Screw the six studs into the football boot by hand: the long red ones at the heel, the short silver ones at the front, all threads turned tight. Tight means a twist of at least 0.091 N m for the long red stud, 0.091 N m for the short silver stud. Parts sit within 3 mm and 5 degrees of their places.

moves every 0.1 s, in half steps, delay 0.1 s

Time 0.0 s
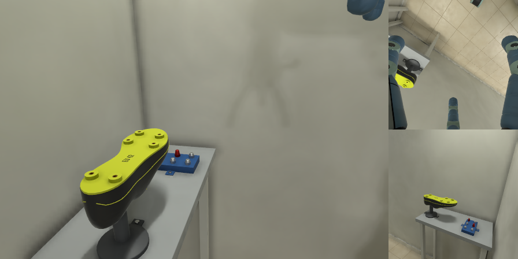C520 R548495306500600500491500400142t500418647i571541647m429541647e633450298

hold
B504498500
B513493501
B526486502
B538480502
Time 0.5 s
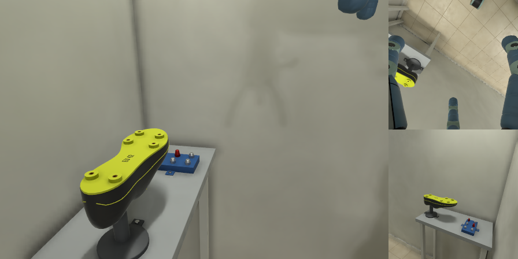C520 R544494308500600500492500400142t500418647i571541647m429541647e628450301

B546476503
B551473503
B553472504
B551474503
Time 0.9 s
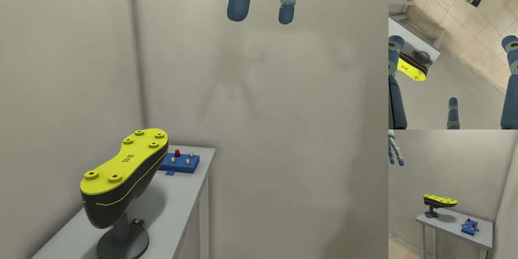C520 R523495321500600500493500400142t500418647i571541647m429541647e608450314

B544477503
B535482502
B523488502
B510495501
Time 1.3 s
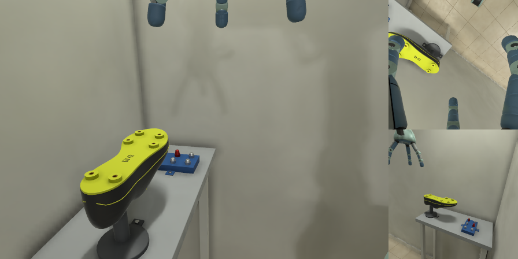C520 R507495331500600499493500400142t500418647i571541647m429541647e592450324

hold
hold
hold
hold
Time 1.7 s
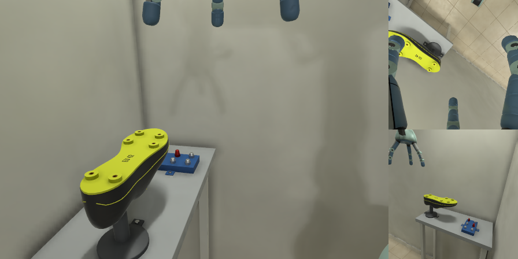C520 R507495330500600500493500400142t500418647i571541647m429541647e592450324

hold
hold
R496504511t500503500i497498500m503498500
R490508525t500512500i490494500m510494500
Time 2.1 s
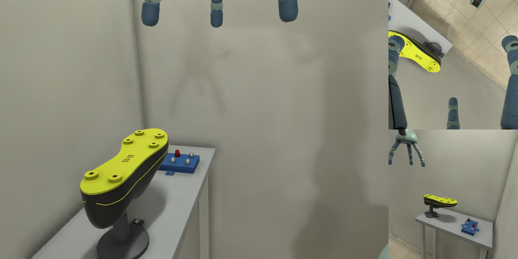C520 R507495331500600500493500400142t500419647i570540647m430540647e592450324

R483512539i490494500m510494500
R481516548500502500500t500510500i491495500m509495500
R478522557503504500500t500507499i491495499m509495499
R474524562t500506500i491495500m509495500
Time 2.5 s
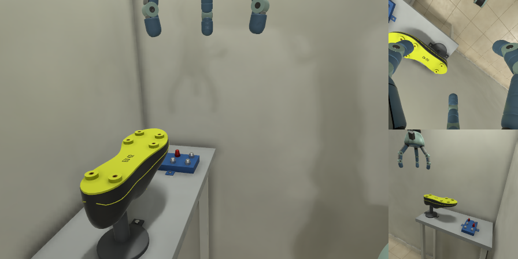C520 R503499341500600500492500400119t500432647i558533647m442533647e586451324

R474526565500502500500t500505500i490495500m510495500
R474528565500504500500t500506500i490494500m510494500
R474528565t500507500i490494500m510494500
R474528565501504502500t500508500i490494500m510494500
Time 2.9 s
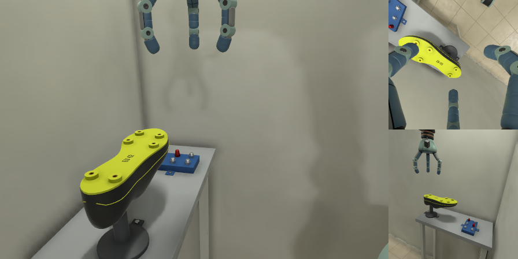C520 R497505355500600499490499401096t500440647i546527647m454527647e578453327

R474530565t500508500i490494500m510494500
R474532565503502500500t500508500i490494500m510494500
R474532562503504500500t500508500i490494500m510494500
R474534562t500508500i489494500m511494500
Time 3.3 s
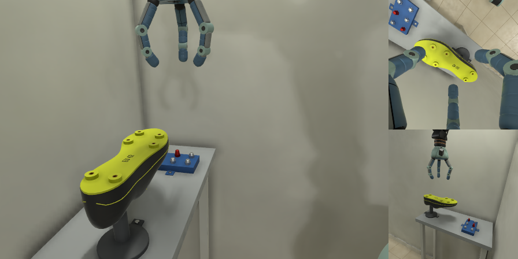C520 R491511370500600500487500401072t500449647i535520647m465520647e569456332

R476534561500504500500t500512500i489494500m511494500
R476536561t500512500i489494500m511494500
R476538561501504502500t500512500i489494500m511494500
R476540561t500512500i493496500m507496500
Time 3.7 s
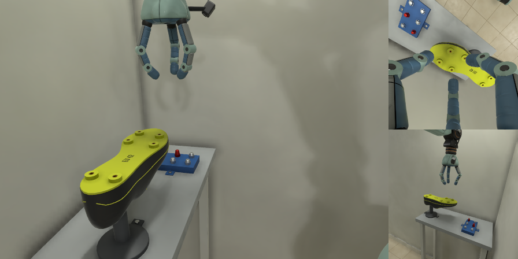C520 R485519383500600499485499401044t500463647i523513647m477513647e561461340

R476542558501504502500t500512500i495497500m505497500
R478544557t500512500i496498500m504498500
R478544557500502500500t500502499i497498499m503498499
R478546557502504499500t500504498i492495497m508495497
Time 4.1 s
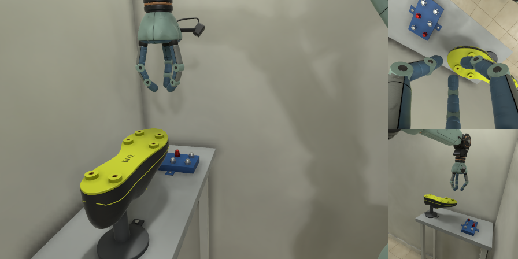C520 R480529396500600499483499402027t500476647i517510647m483510647e553467348

R478550554503504500500t500502499i498499499m502499499
R480552550501502502500t500507498i494496497m506496497
R481554548501504502500t500510497i491495495m509495495
R480556547t500511496i488493493m512493493
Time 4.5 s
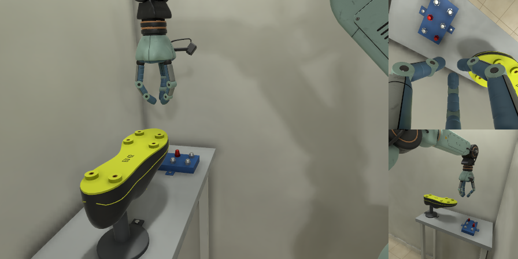C520 R476540407500600500480500402013t500481644i511506644m489506644e546476356

R483560541500502500500t500496502i505503502m495503502
R486562539500504500500t500497502i503502502m497502502
R488564535501504502500t500495504i510506505m491506505
R488568529501504502500i506504503m494504503
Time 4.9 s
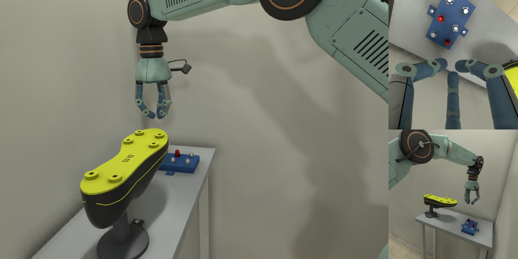C520 R472554416500600500478500403014t500481645i511506644m489506644e541484363

R490568522
R493564517
R497556508500502500500
R498546504
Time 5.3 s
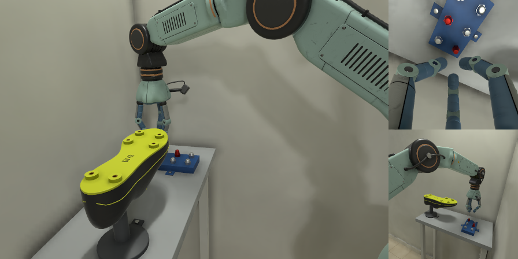C520 R471568419500600500476500403022t500481647i516510646m484510646e538490366

R498534501
R500524500
R500512500501500502500
hold
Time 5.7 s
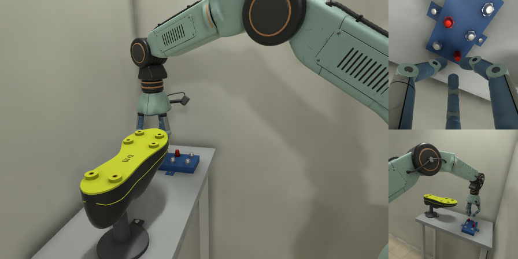C520 R471573420500600500476500403022t500481647i516510646m484510646e537492367

hold
R501512492
R500526484
R501532489
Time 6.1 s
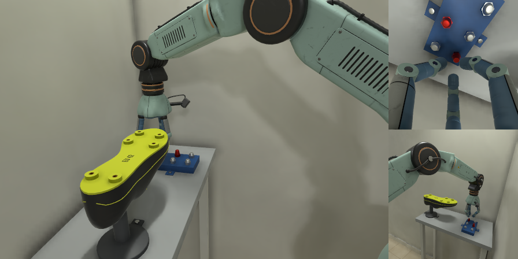C520 R471576418500600500476500403022t500481647i516510646m484510646e537491366

R502532496t500505500i496498500m504498500
R500528500
R498520501t500505500i496497500m504497500
R500510500t500505500i496497500m504497500
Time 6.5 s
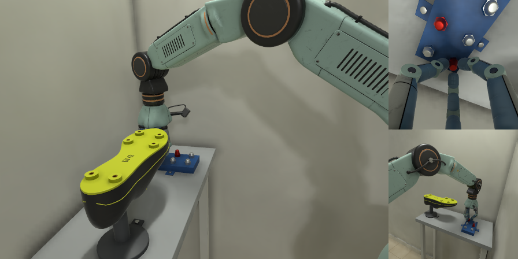C520 R471582417500600500476500403014t500485647i513508647m487508647e536493366

Rt500505500i496497500m504497500
Rt500505500i495497500m505498500
Rt500502499i497499499m503499499
R500502500t500505497i493496496m507496496
Rt500508495i490494493m510494493
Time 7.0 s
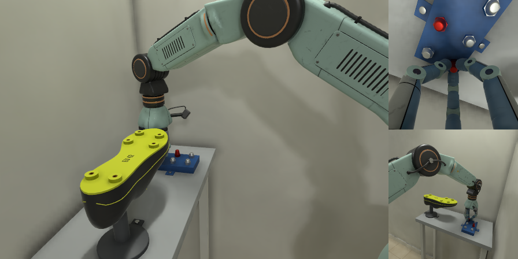C520 R471582417500600500476500403010t500488648i511507648m489507648e536493366

hold
hold
R500494500
R500486500m509495495
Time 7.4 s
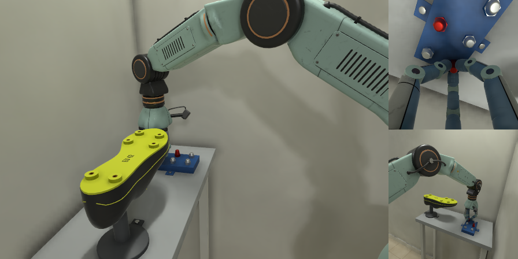C520 R471582417500600500476500403008t500489647i511506646m490506646e536493366

R500470500500498500500
R500452497500492500500
R501428492500482500500
R500412482499472498500
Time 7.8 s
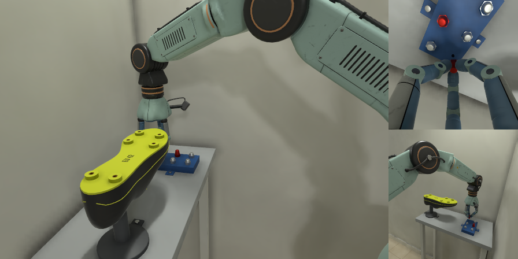C520 R471572416500600500482500402008t500489647i511506646m490506646e538489365

R499402469500462500500
R498404454500456500500
R497410439499454498500
R495420427499454498500
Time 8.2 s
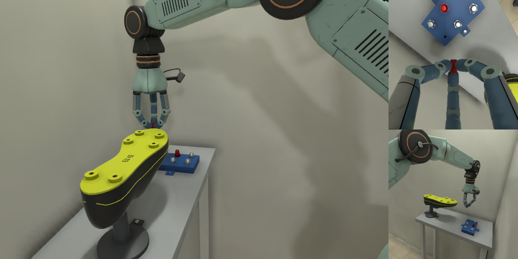C520 R470551407500600500513500401008t500489647i511506646m490506646e542480358

R496432416500454500500
R495444406500456500500
R494454399499454498500
R495464396499454498500
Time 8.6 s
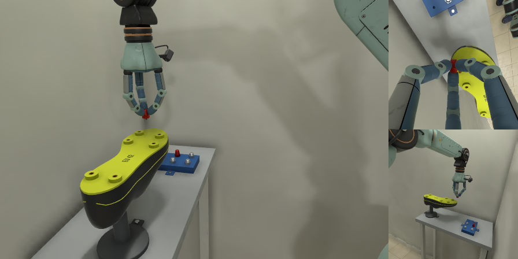C520 R469539390499600501542501409008t500489647i511506646m490506646e546473349

R495474396499456498500
R496482395499456498500
R496488392499454498500
R495492390500454500500
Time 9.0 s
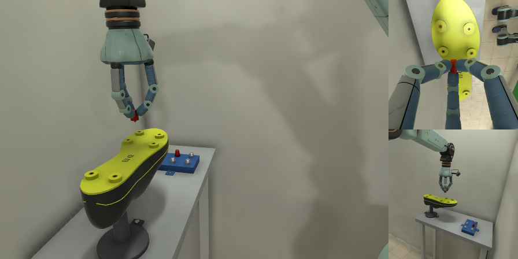C520 R469534364500600501574500433008t500489647i511506646m490506646e551466337

R493500392498456501500
R495506396497456500500
R495510406499460498500
R495516425499466498500
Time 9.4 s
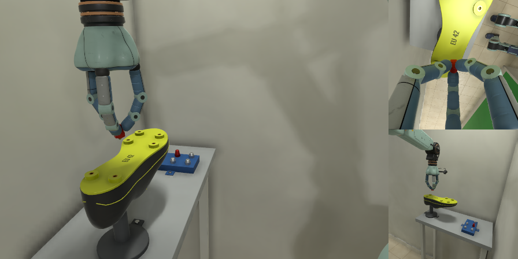C520 R468535341500600501592500460008t500489647i511506646m490506646e553463329

R496522453497478500500
R500524479498490501500
R500516494498496501500
hold
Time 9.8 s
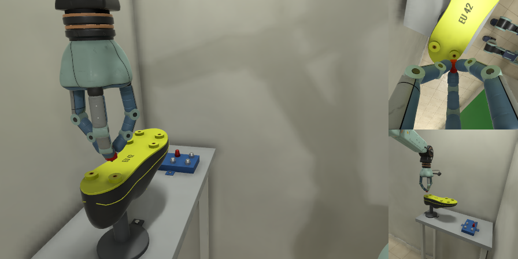C520 R467539334500600500596500471008t500489647i511506646m490506646e553463328

R500500500
hold
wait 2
R500516500
R503530500
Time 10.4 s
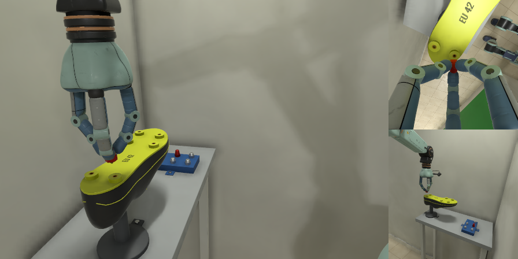C520 R467539334500600500596500471008t500489647i511506646m490506646e553463328

R503528500
R500518500
R500512500
R500510500
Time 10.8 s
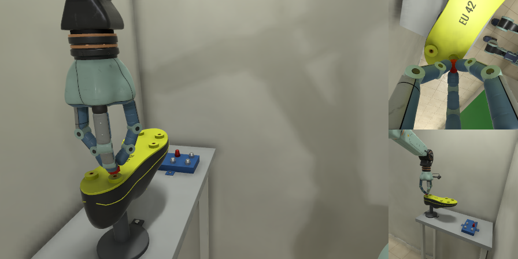C520 R467545334500600500596500471008t500489646i511506646m490506646e552464328

hold
hold
R500504500500550500500t500508496i489493494m510493494
R500504500500600500500t500509495i488493493m511493493
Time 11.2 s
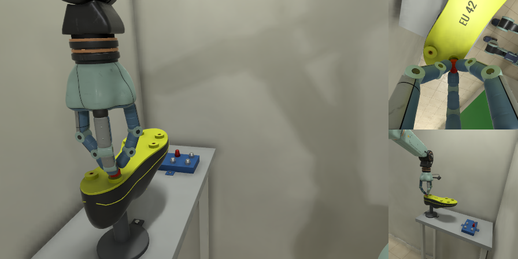C520 R468545334500600500594500466008t500489646i511506646m490506646e553464328

R500502500500618500500m511492493
R500502500500618500500
R500502500500620500500
R499502498500620500500
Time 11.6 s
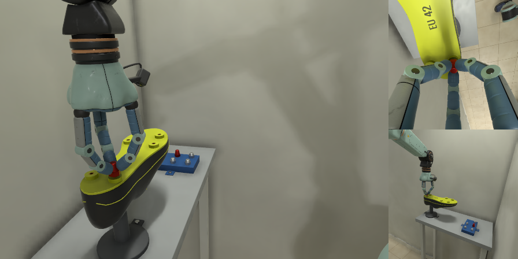C520 R468545334500600500534500406008t500489646i511506646m490506646e553464328

R499502498500620500500
R500502500500618500500
R500502500498620501500
R499502498498618501500
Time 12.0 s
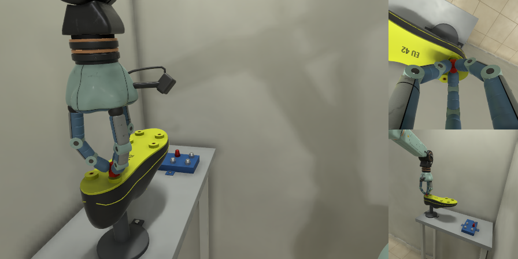C520 R468545334500600500447500415008t500489646i511505646m490506646e553464328

R499502498500618500500
R499502498500620500500
R499502498498620501500
R500502500498618501500
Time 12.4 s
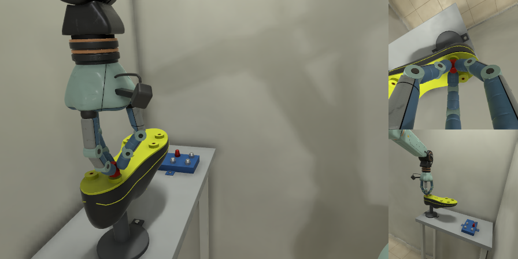C520 R468545334500600500401500489008t500488646i511505646m490506646e553464328

R500502500500618500500
R499502498500618500500
R499502498500618500500
R500502500498620501500
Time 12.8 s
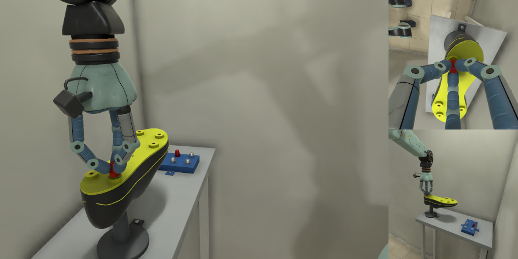C520 R468545334500600500429500571008t500489646i511505646m490506646e552464328

R500502500498620501500
R500502500500618500500
R500502500500620500500
R500502500500618500500
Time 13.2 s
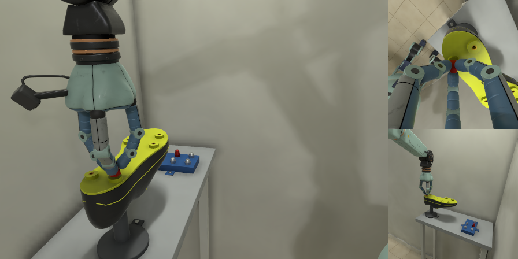C520 R468545334500600500512500599008t500489646i511505646m490506646e553464328

R500502500500618500500i487495494m510492494
R500502500500620500500
R500502500500620500500
R500502500500610500500t500507497i490496495m508494496
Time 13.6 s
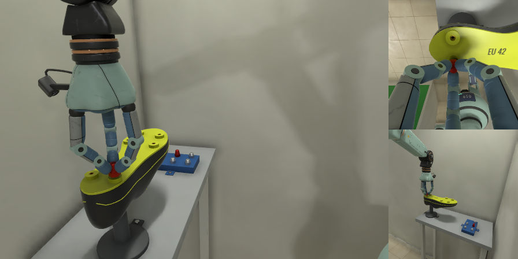C520 R468545334500600500585500553008t500489646i511506646m490506646e553464328

R500502500500568500500t500502499i497499498m503498498
R500502500500514500500t500499500i501500500m499501500
R500504500502452499500t500497500i503502500m497502500
R500502500502404499500t500496500i503502500m497502500
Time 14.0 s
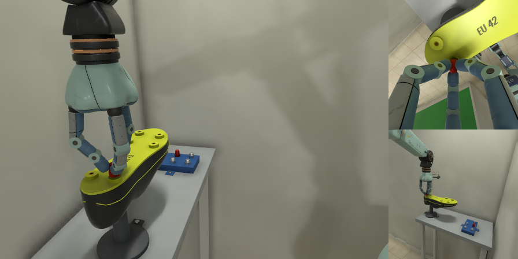C520 R468545334500600500598500522010t500487646i512506646m489506646e552464328

R500502500500384500500
R500500500500380500500
R500498500500382500500t500499500i501501500m499501500
R500498500500382500500t500499500
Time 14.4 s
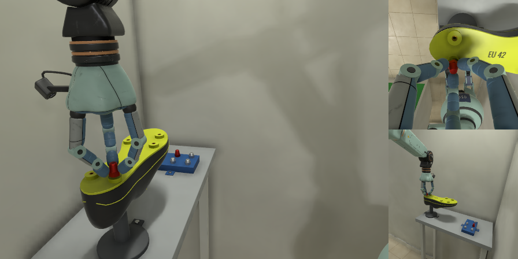C520 R468546334500600500547500588016t500484646i514508646m486508646e552464328

R500500500500382500500
R500500500500382500500m499500500
R500500500500382500500
R500500500500382500500
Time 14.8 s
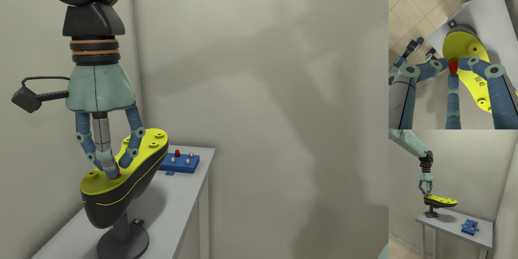C520 R468546334500600500461500592018t500483646i515508646m485509646e553464328

R500500500502382499500
R500500500502382499500
R500500500499380498500
R500500500499382498500
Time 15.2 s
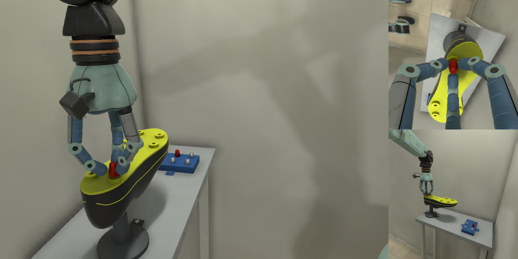C520 R468546334500600500404500526018t500483646i515508646m485508646e553464328

R500500500500382500500
R500500500500382500500
R500498500502382499500
R500500500502382499500
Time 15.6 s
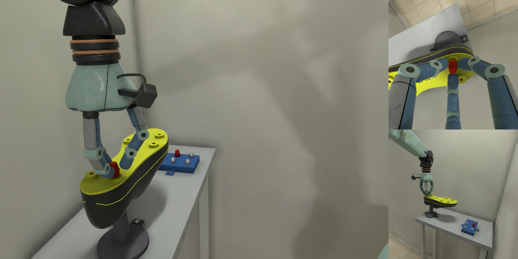C520 R468546334500600500413500451018t500483646i515508646m485508646e553464328

R500500500500380500500
R500500500500382500500
R500498500500382500500
R500500500500382500500
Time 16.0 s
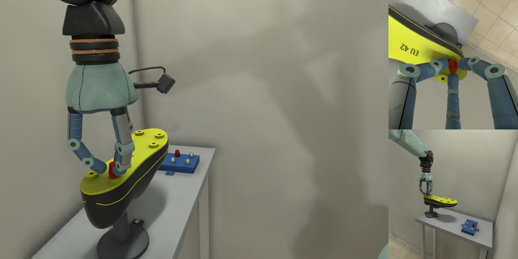C520 R468545334500600500495500400018t500483646i515508646m485508646e553464328

R500500500500380500500
R500500500500382500500t500505500i496498500m504498500
R500500500500382500500
R500500500500390500500i496498500
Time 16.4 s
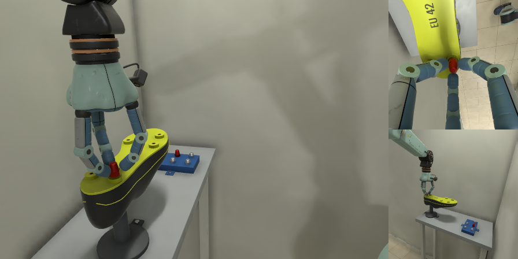C520 R468545334500600500575500434015t500485647i513508647m486508646e552464328

R500500500500432500500t500501500i496497500m504498500
Rt500499500i500499500m504498500
R500500500501496502500t500502499i499499499m501500499
Rt500506498i494496497m505497497
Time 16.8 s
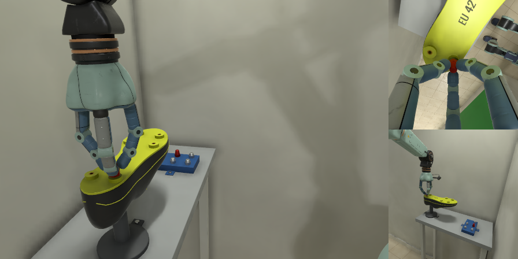C520 R468545334500600500596500471011t500486647i512507647m489506647e553464328

Rt500508497i490494495m508495495
R500500500500510500500t500508496i490494494m509495494
R500500500500550500500i490493494m510495494
R500500500500594500500t500508496
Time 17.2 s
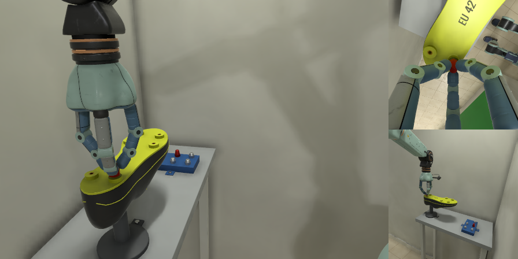C520 R468545334500600500593500464008t500488646i510506646m490506646e553464328

R500500500500616500500i489494494
R500500500500620500500t500509495i487493492m511493493
R500500500498618501500t500511495i486492492m513493493
R500500500498618501500t500511494i485492491m513492492
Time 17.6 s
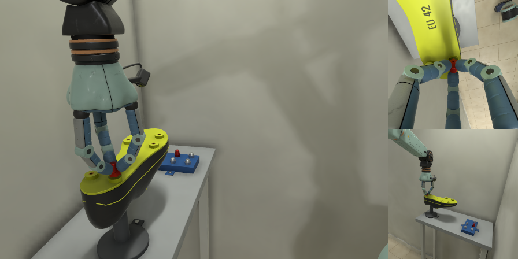C520 R468545334500600500544500410008t500488646i510506646m490506646e553464327

R500498500500620500500
R500500500500620500500
R500500500500620500500
R500500500498618501500
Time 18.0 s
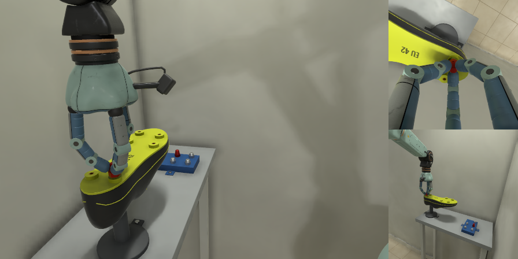C520 R468545334500600500447500415007t500488646i510506646m490506646e552464328

R500500500498618501500
R502498499500618500500
R499500498500618500500
R499500498500618500500
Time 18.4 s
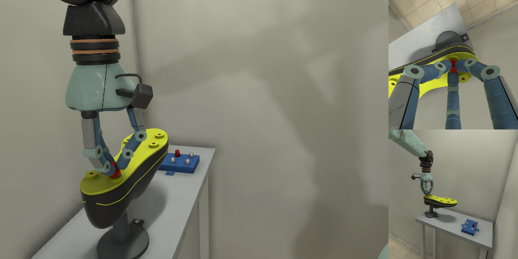C520 R468546334500600500401500488007t500488646i510506646m490505646e552464328

R500498500498620501500
R500500500498618501500
R500500500500618500500
R499500498500620500500
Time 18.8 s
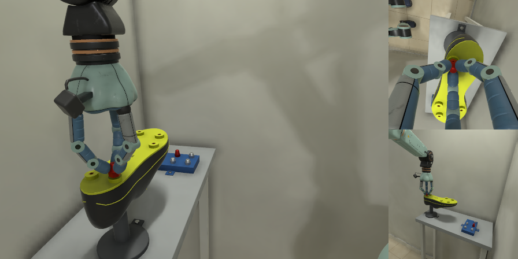C520 R468546334500600500429500571007t500488646i510506646m490505646e552464328

R499500498500618500500
R500498500500618500500
R500500500501620502500
R500500500501620502500m513494492
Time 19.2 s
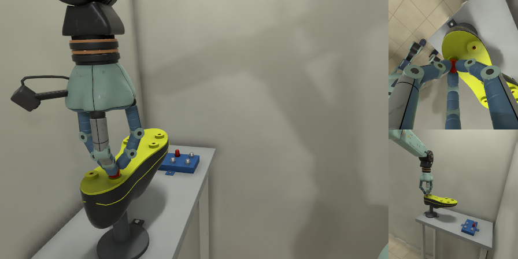C520 R468546334500600500511500599007t500488646i510506646m490505646e553464328

R500498500500620500500
R500500500500620500500
R500500500500618500500
R500498500500610500500t500508496i488494494m510495495
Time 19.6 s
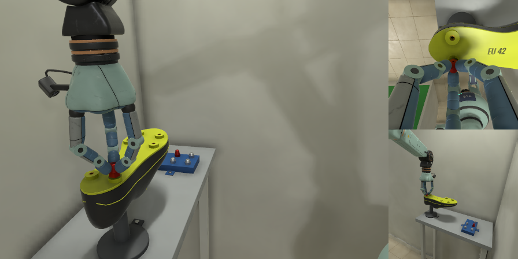C520 R468546334500600500585500552007t500488646i510506646m490506646e552464328

R500500500500566500500t500503499i496498498m503498499
R500500500501514502500t500499500i501501500m499501500
R500500500500452500500t500497500i503501500m497502500
R500500500500404500500t500497500i503502500
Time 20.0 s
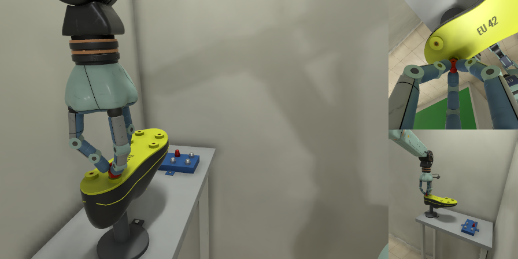C520 R468545334500600500598500522010t500487646i511507647m489506646e552464328

R500500500500384500500
R500500500500382500500
R500500500500382500500t500498500i501500500m499501500
R500500500500380500500i501500500m498501500
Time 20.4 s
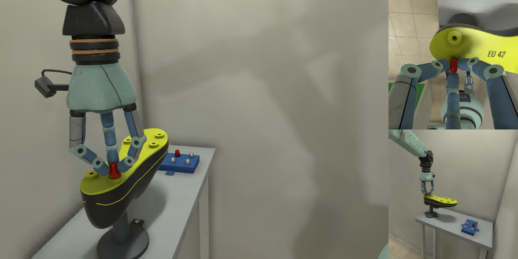C520 R468546334500600500547500588015t500485646i514509647m487508646e553464328

R500500500500382500500i501500500
R500500500500384500500
R500500500502380499500
R500500500502382499500
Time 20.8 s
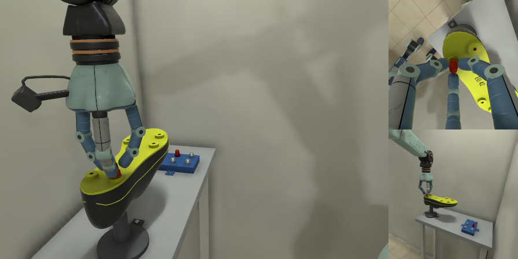C520 R468545334500600500461500592018t500483646i515509647m485509646e553464327

R500500500499382498500
R500500500499380498500
R500500500500382500500
R500500500500384500500
